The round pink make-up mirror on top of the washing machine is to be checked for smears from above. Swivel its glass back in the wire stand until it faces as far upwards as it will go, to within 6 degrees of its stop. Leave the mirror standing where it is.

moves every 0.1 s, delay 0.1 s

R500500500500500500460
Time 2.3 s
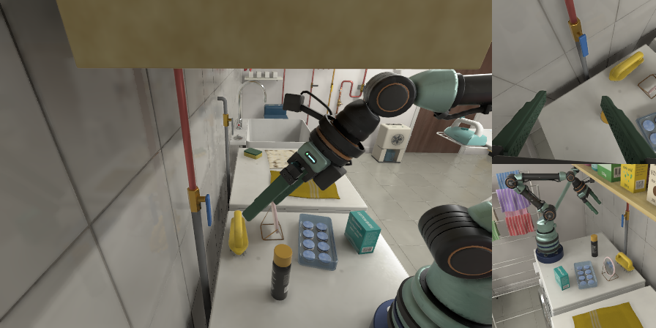C528 R512564333444581517558524578080

R502501505500502500460
R506504513499506499460
R510507523498511499460
R513509531498514498460
R515510537497517498500
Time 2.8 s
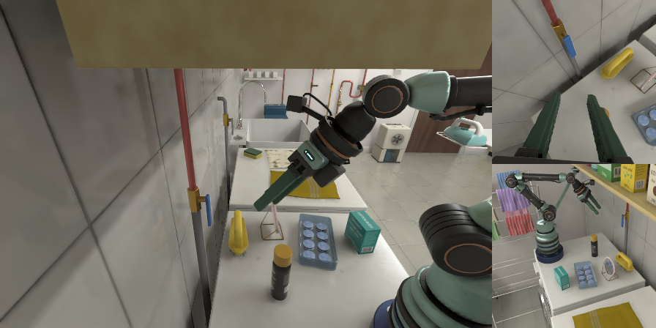C528 R515566339447582522566525571023

R516511539497517498500
R517512540497517498500
R518512540497518498500
R518513541497518499500
R518514543497517499500
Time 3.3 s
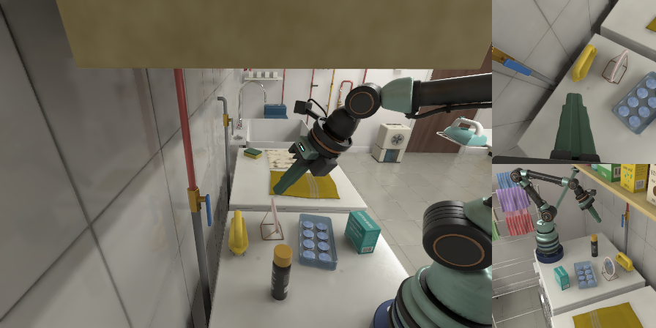C528 R523572359458585532586526544000

R518516544497517499500
R518518545497518499500
R518521545497517499500
R517524546496516499500
R514528543496514499500
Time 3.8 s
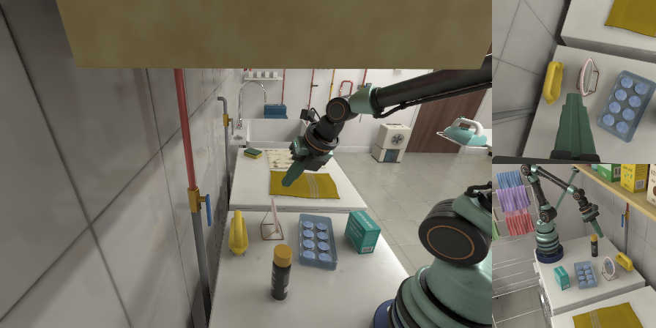C528 R531582381471588537596526514000

R510532539497512500500
R505531529498508500500
R500526516498504500500
R498516507499502500500
hold
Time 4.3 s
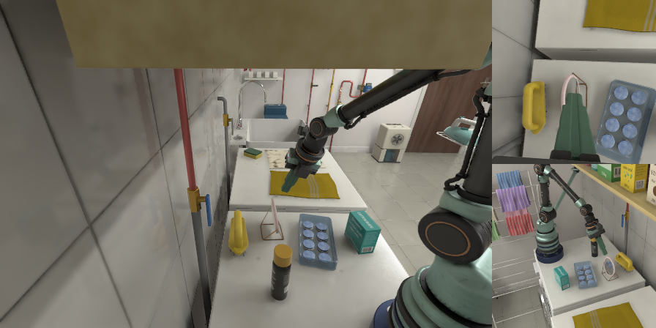C528 R534597396478591535597525497000

R500501501
hold
hold
R497506500500499500500
R492514499499498500500
R488518499499497499500
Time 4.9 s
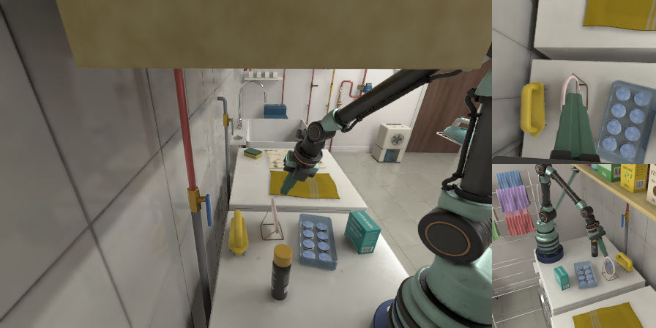C528 R533599396477591535597525497000

R487516499499497499500
R488511499499497500500
R489507500500498500500
R489504500500498500500
R488505499499497499500
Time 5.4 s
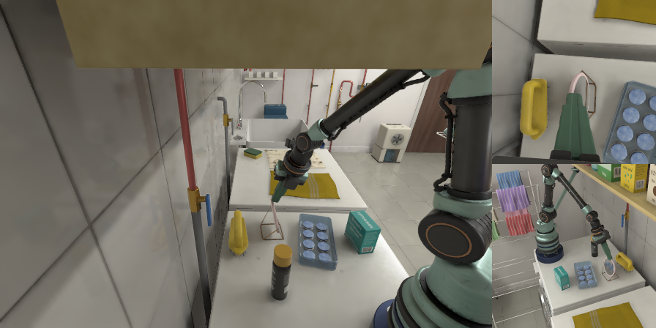C528 R527606396476591533597524502000

R488506498499497499500
R488508498499498499500
R489509499499498499500
R490509499499498499500
R492508499499498499500
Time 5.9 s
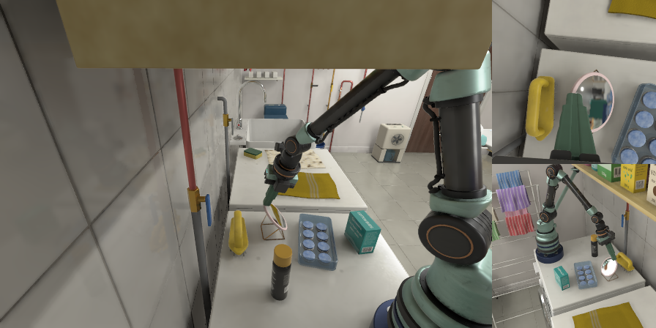C528 R520609396476592530597523506000

R493508499
R495506500500499500500
R498502500
hold
hold
R502486498500500500540
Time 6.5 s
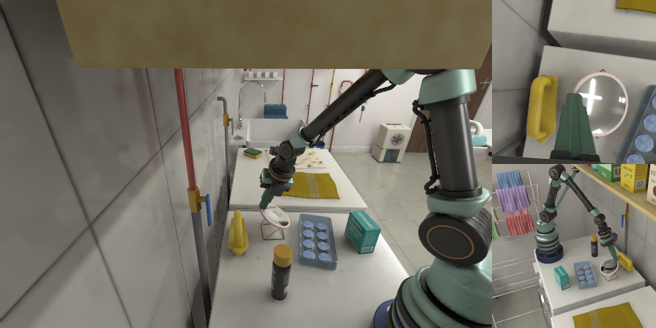C528 R518612396476593529597523508000

R503470496501500501540
R504458495502500502540
R505454494502500502540
R505459495502500502540
R504468496
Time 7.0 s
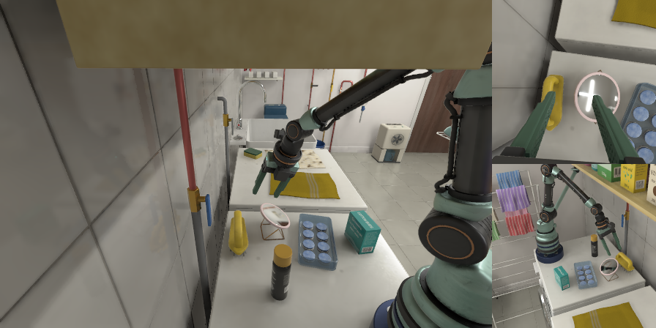C528 R520596393474591531597524508058

R502483497
R500494499500500500500
hold
hold
hold
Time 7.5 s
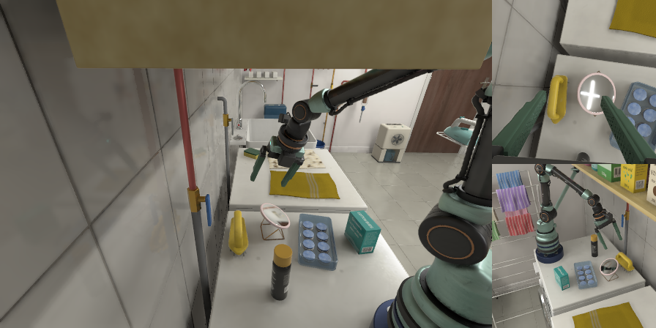C528 R521587392473591533596525508080

hold
hold
hold
hold
hold
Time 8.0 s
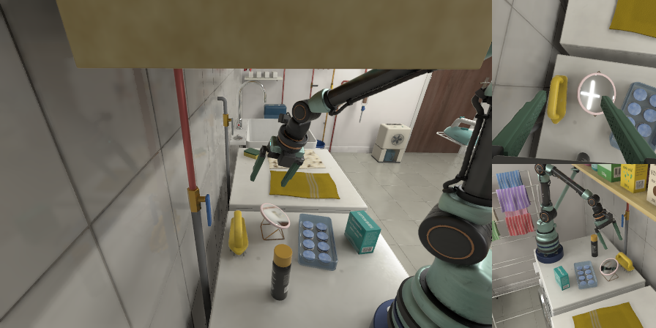C528 R521587392473591533596525508080

hold
hold
hold
hold
hold
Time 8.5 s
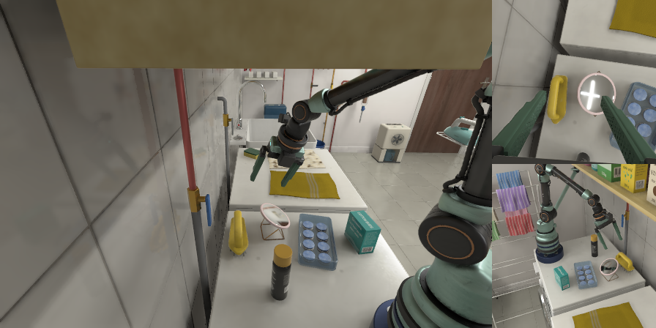C528 R521587392473591533596525508080

done
